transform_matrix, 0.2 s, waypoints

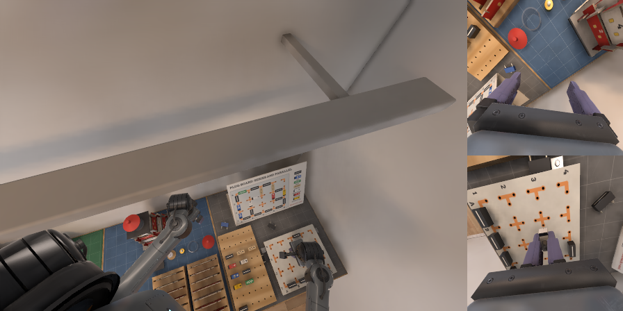R 369 -209 77, 0 0 -100, 64 77 0, 15. L 240 280 188, 0 0 -100, 0 100 0, 94. Base. Camera 216 35 1021, 42 26 -87, 54 -84 0
right matrix: -0.768 0.641 0.001 0.369 0.641 0.768 0.004 -0.209 0.002 0.003 -1.000 0.077; gripper: 0.015
left matrix: -1.000 -0.001 -0.001 0.240 -0.001 1.000 -0.003 0.280 0.001 -0.003 -1.000 0.188; gripper: 0.094
base: 0.000 0.000 0.000

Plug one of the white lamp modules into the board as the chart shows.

right matrix: -0.768 0.640 0.004 0.370 0.640 0.768 0.003 -0.212 -0.001 0.005 -1.000 0.058; gripper: 0.000
left matrix: -1.000 -0.001 -0.002 0.240 -0.001 1.000 -0.003 0.280 0.002 -0.003 -1.000 0.188
